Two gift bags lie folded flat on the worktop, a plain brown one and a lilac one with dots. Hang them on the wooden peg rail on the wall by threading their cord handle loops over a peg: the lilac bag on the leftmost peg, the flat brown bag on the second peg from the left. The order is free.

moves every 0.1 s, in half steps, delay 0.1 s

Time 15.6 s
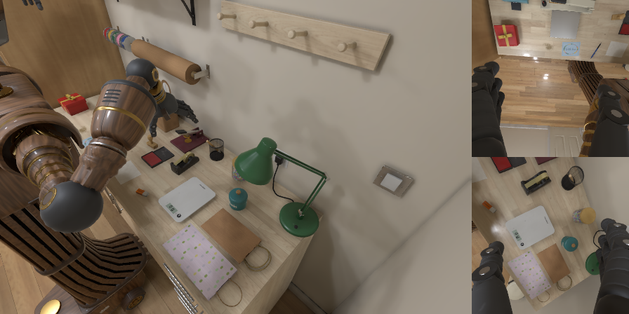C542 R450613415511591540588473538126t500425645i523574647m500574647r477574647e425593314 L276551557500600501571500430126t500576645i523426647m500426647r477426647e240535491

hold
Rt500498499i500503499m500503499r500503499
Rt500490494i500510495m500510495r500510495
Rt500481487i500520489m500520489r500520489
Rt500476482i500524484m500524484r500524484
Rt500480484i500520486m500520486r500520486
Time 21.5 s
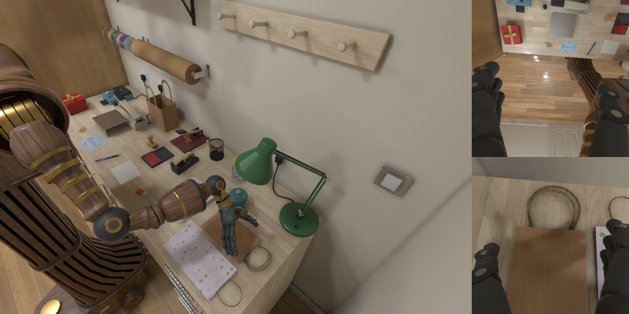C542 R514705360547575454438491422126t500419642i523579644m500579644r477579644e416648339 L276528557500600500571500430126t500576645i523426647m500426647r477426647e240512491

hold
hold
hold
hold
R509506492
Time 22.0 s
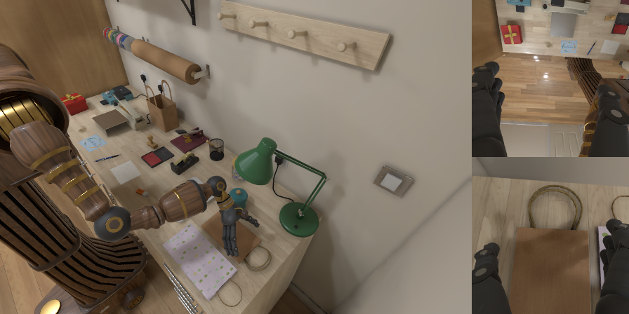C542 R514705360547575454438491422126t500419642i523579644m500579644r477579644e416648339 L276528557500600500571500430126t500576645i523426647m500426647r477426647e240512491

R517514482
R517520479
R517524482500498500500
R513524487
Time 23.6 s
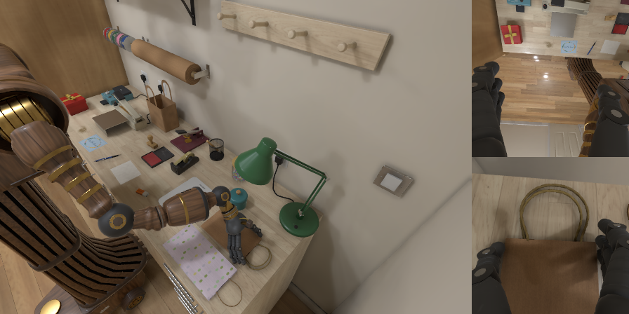C542 R519713356548575455439491421120t500428644i523566647m500566647r477573645e417650343 L276528557500600500571500430126t500576645i523426647m500426647r477426647e240512491

Rt500489497i500488500m500488500
Rt500502502i500501500m500501500r500495502
Rt500515504i500500501m500500501r500490502
Rt500524506i500497501m500497501r500486503
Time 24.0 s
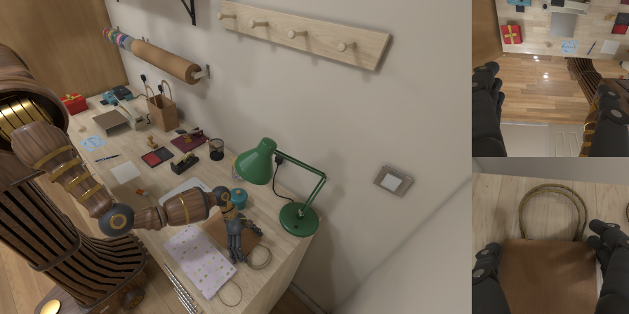C542 R519713356548575454439491421119t500425644i523562647m500562647r477572646e417650344 L276528557500600500571500430126t500576645i523426647m500426647r477426647e240512491

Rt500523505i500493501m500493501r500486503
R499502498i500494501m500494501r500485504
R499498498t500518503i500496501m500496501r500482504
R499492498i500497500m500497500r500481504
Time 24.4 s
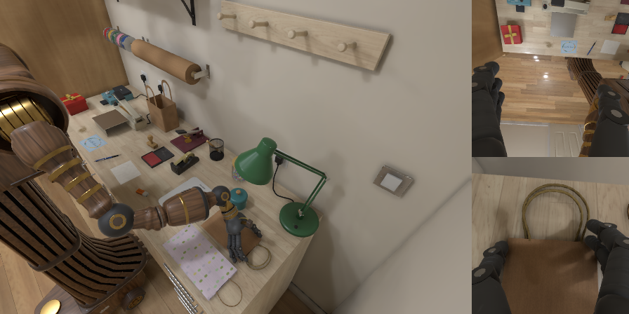C542 R519713356548575455439491421104t500433646i523555648m500555648r477572645e417650343 L276528557500600500571500430126t500576645i523426647m500426647r477426647e240512491

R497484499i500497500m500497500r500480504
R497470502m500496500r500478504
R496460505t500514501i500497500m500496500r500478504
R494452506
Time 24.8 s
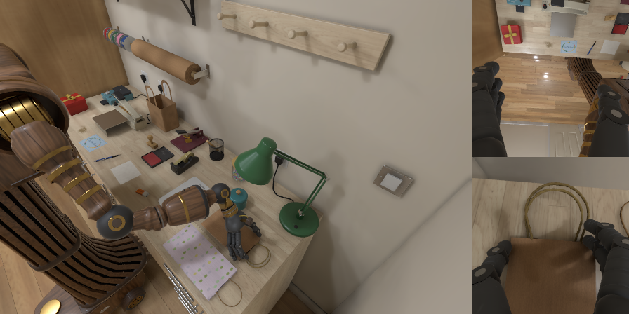C542 R518706356548575454439491421096t500437646i523551648m500551648r477569646e418648340 L276528557500600500571500430126t500576645i523426647m500426647r477426647e240512491

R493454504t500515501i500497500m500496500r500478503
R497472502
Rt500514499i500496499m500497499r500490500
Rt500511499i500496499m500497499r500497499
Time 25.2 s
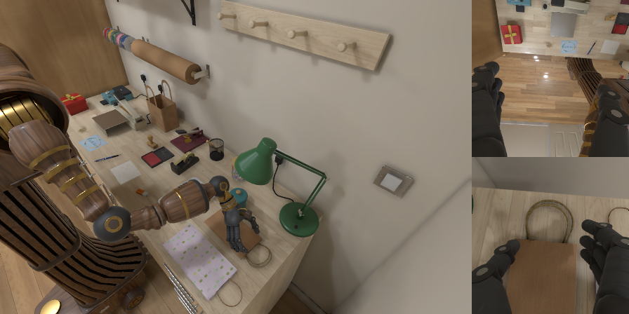C542 R517701357548575455439491421077t500452647i523548648m500547648r477549648e418645337 L276528557500600500571500430126t500576645i523426647m500426647r477426647e240512491

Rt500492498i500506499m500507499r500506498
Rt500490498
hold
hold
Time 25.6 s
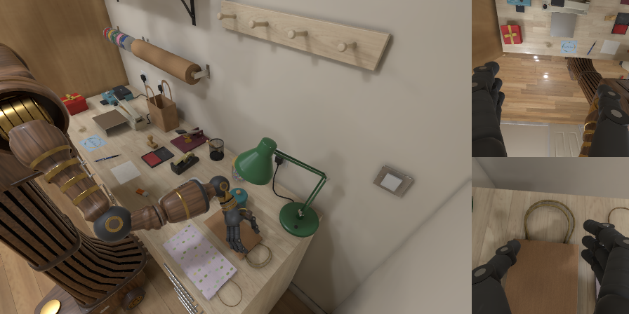C542 R517701357548575454439491421090t500446645i523553647m500553647r477554647e419645337 L276528557500600500571500430126t500576645i523426647m500426647r477426647e240512491

R500488500t500495500i500504500m500504500r500504500
R500478500t500488500i500512500m500512500r500512500
R500484500t500480500i500515500m500515500r500515501
Rt500478497i500518498m500518498r500518498
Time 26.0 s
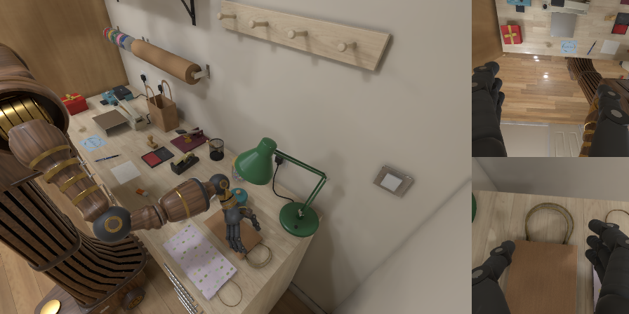C542 R517698357548575454439491421111t500435645i523564647m500564647r477564647e419643336 L276528557500600500571500430126t500576645i523426647m500426647r477426647e240512491

Rt500485497i500515497m500515497r500515497
Rm500510497
Rt500496498i500505498
hold
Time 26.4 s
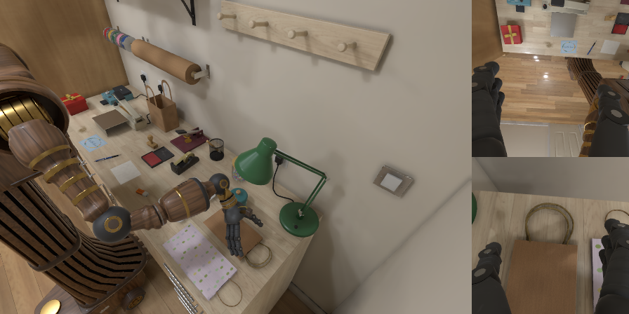C542 R517698357548575454439491421126t500421643i523578645m500578644r477579644e419643336 L276528557500600500571500430126t500576645i523426647m500426647r477426647e240512491

hold
hold
hold
R501512502
R502526503500502500500
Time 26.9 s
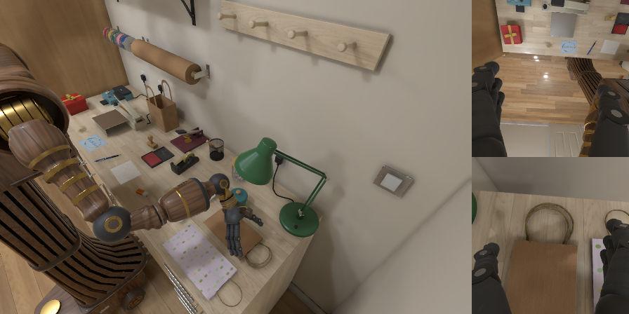C542 R517698357548575454439491421126t500419642i523579644m500579644r477579644e419644336 L276528557500600500571500430126t500576645i523426647m500426647r477426647e240512491

R505534504500504500500
R509536503500506500500
R508538502
R507534500500502500500
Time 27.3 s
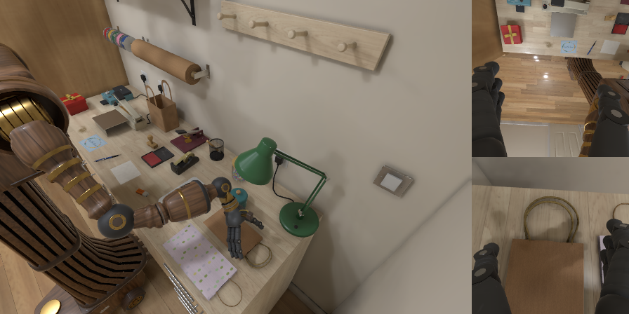C542 R519706358546576453436491423126t500419642i523579644m500579644r477579644e419649344 L276528557500600501571500430126t500576645i523426647m500426647r477426647e240512491

R503528498
R502522496
R501518497
R502512499
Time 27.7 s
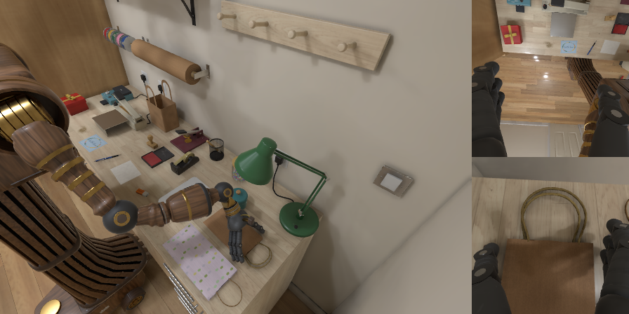C542 R520713357545575453436491424126t500419642i523579644m500579644r477579644e418651347 L276528557500600500571500430126t500576645i523426647m500426647r477426647e240512491

hold
R500500500
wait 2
R498500501t500511504i500491503m500491503r500490503
R497502502t500514504i500487503m500487503r500487503
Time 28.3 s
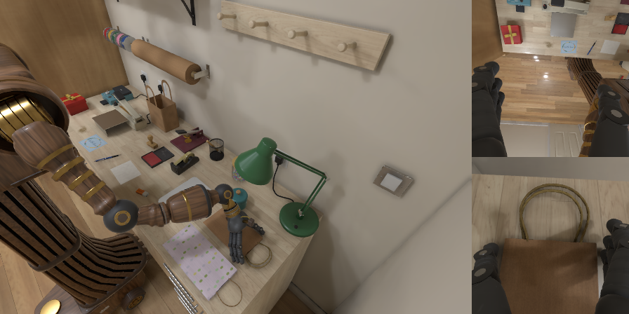C542 R520714357546575453436491424126t500419642i523579644m500579644r477579644e418651348 L276528557500600500571500430126t500576645i523426647m500426647r477426647e240512491

Rt500513503i500489502m500489502
Rt500508501i500488500m500488500r500488501
Rt500494498i500488500m500488500r500498501
Rt500496501i500496500m500496500r500492502
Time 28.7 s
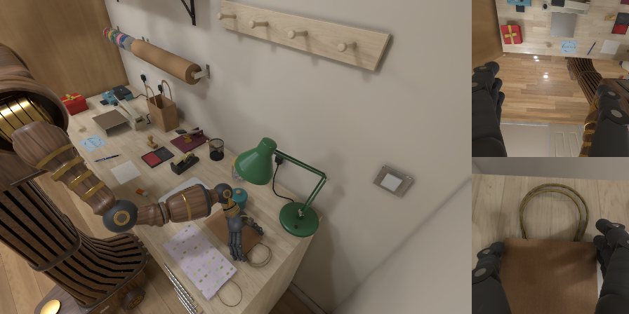C542 R519713358546575453436491424119t500427643i523563647m500563647r477572645e418651347 L276528557500600500571500430126t500576645i523426647m500426647r477426647e240512491

Rt500503504i500497501m500497501r500489503
Rt500515506i500493501m500493501r500483502
Rt500520507i500489501m500490501r500481503
hold
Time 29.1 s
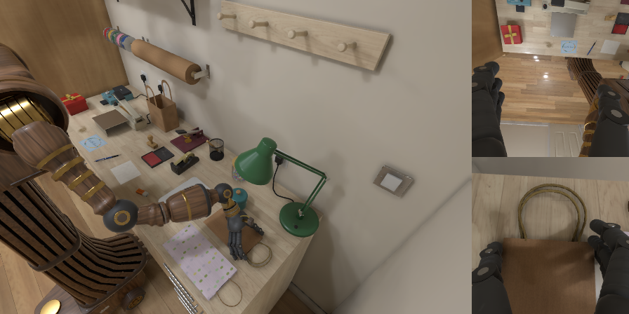C542 R519713358546575453436491424113t500425645i523556647m500556647r477569645e418651348 L276528557500600500571500430126t500576645i523426647m500426647r477426647e240512491

R499502498t500517505r500482503
R499500498m500497500r500481503
R500492500t500514503r500480503
R498484501
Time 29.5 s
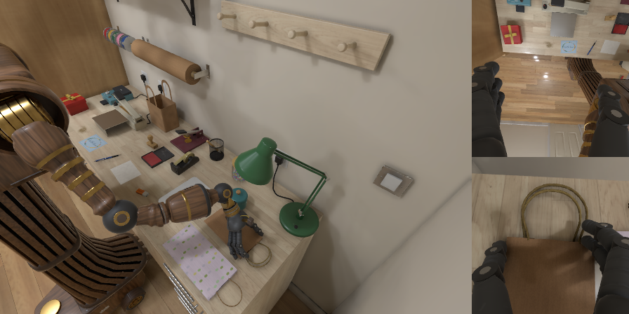C542 R519713358546576453436491424102t500430647i523549648m500550648r477568645e418651347 L276528557500600500571500430126t500576645i523426647m500426647r477426647e240512491

R497470502
R495460503t500514502i500496500m500495500r500478503
R493454504t500514501i500495499m500494499r500478502
R495454503t500515501i500495499m500493499r500477502
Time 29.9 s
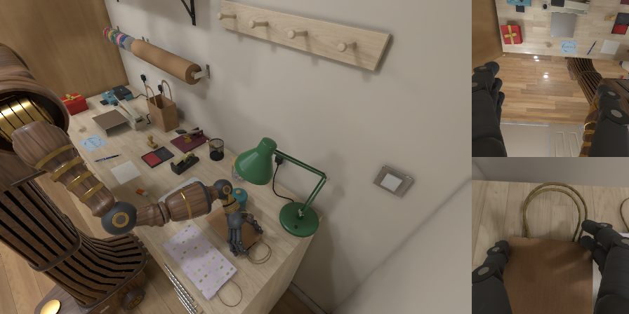C542 R519706359546575453436491424097t500433647i523548648m500548648r477565646e419648343 L276528557500600500571500430126t500576645i523426647m500426647r477426647e240512491

R497472502t500516501i500495500m500495500r500476502
Rt500518501i500495500m500495500r500475501
R500500500t500515501m500497500r500479501
Rt500509501i500500499m500501500r500482502
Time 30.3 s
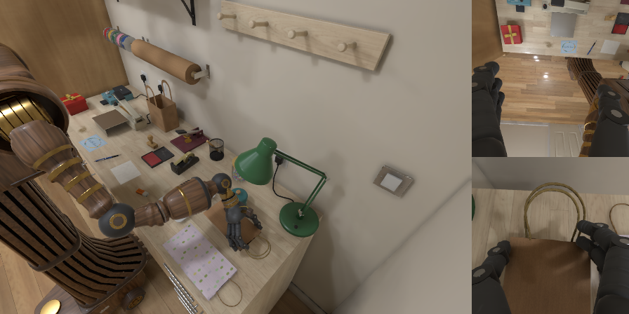C542 R518701359546575453436491424088t500436646i523542647m500542647r477562646e419647341 L276528557500600500571500430126t500576645i523426647m500426647r477426647e240512491

R496498501t500506501i500503500r500484502
R479486497501494504500i500503500
R458472494498486508500r500484501
R441460498493480512500t500507501
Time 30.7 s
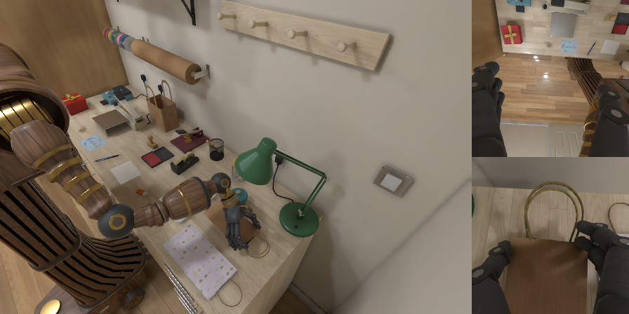C542 R515699359545576454439489422089t500436646i523543647m500543647r477558646e418643334 L277528558500600500571500430126t500576645i523426647m500426647r477426647e240512492

R432456502486476512500r500486501
R432456509482472509500
R434460517480472506500 L501500502
R439464528481470503500 L502500503
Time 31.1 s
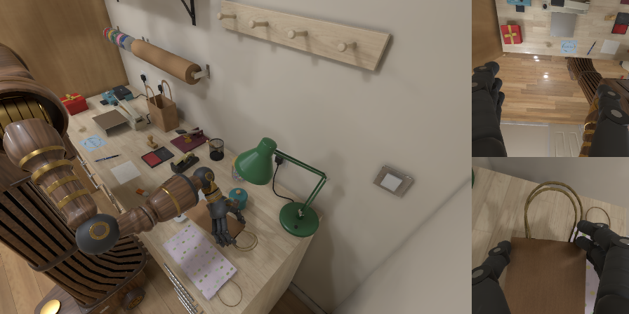C542 R498689360550574455459474413089t500437645i523543647m500543647r477556646e417631321 L276527557500600501571500430126t500576645i523426647m500426647r477426647e240512492

R445466536483468499500
R448466541487468494500 L500500500
R453466548492468488500t500513500i500495499m500495499r500484500
R456466557498468487500
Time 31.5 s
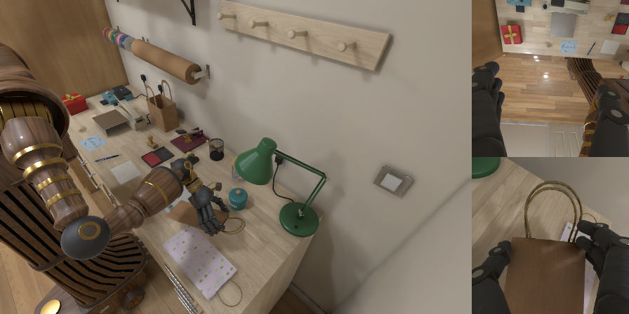C542 R488682369562567460478466409088t500437645i523543647m500543647r477556647e415626315 L277528557500600500571500430126t500576645i523426647m500426647r477426647e240512492

R460466567503470486500
R469462573506470484500
R474458577510472482500
R479454578514474481500
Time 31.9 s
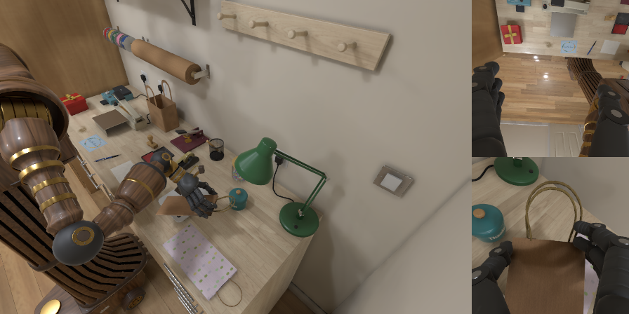C542 R480672387579559481498472404081t500440645i523539646m500539646r477555646e410632316 L276528557500600500571500430126t500576645i523426647m500426647r477426647e240512492

R486448576517474479500
R490440576517476479500
R494436575516478477500
R502430573517478475500
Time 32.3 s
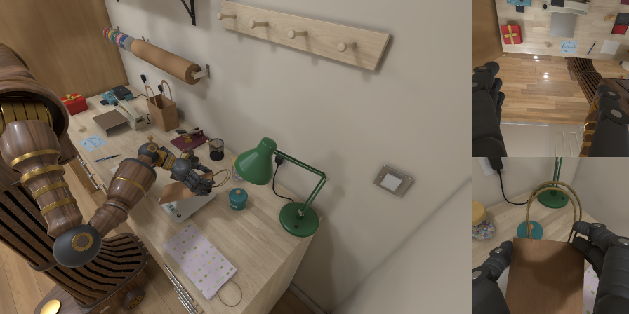C542 R478661402588548501510482402080t500441645i523539646m500539646r477554646e405642320 L276528557500600501571500430126t500576645i523426647m500426647r477426647e240512492

R506426568517480475500
R509422561514482474500
R511420557511482473500
R515416552511484473500
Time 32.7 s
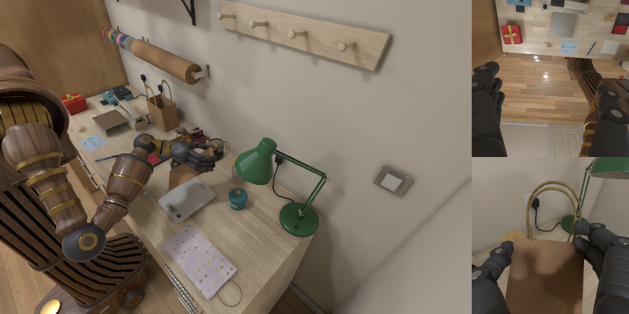C542 R480644417594529518522490403080t500441645i523539646m500539646r477554646e404649327 L276528557500600500571500430126t500576645i523426647m500426647r477426647e240512492

R517412548511484473500
R519412543510484472500
R520410537509486470500
R522408533507488471500
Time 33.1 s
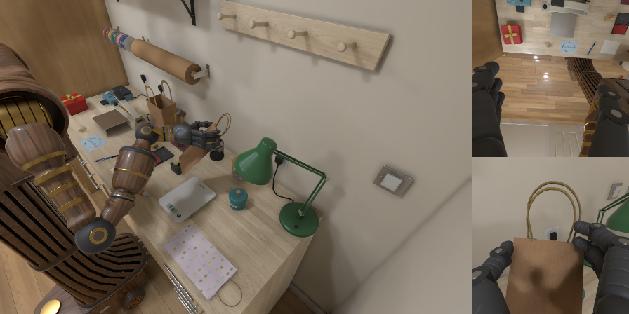C542 R484623428595507531532492406080t500441645i523539646m500539646r477553646e409650333 L276528557500600501571500430126t500576645i523426647m500426647r477426647e240512492

R523406531507488471500
R520404527507486471500
R519404526506486472500
R519402521507486474500
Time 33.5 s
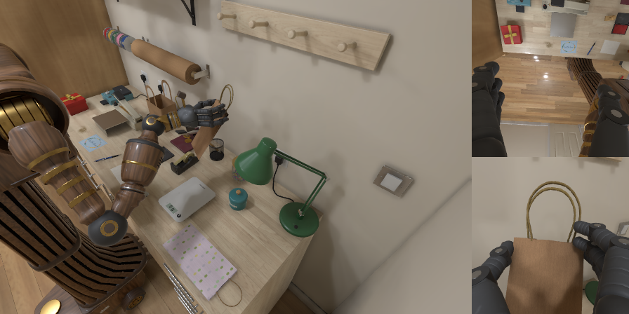C542 R488602435590485540539489408080t500441644i523539646m500538646r477553646e418644336 L276528557500600500571500430126t500576645i523426647m500426647r477426647e240512492

R519402518508484476500
R517402518507484478500
R514402515507484478500
R512406511508484480500
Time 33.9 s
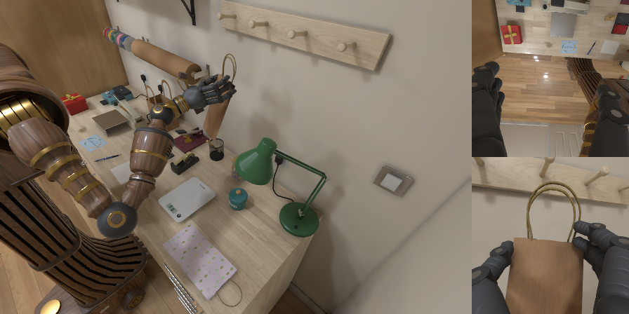C542 R492579440581467549547486413080t500441644i523539646m500538646r477553646e428633336 L276528557500600501571500430126t500576645i523426647m500426647r477426647e240512492

R513414508507484486500
R512426507508486490500
R509440506507490493500
R507458507507492496500
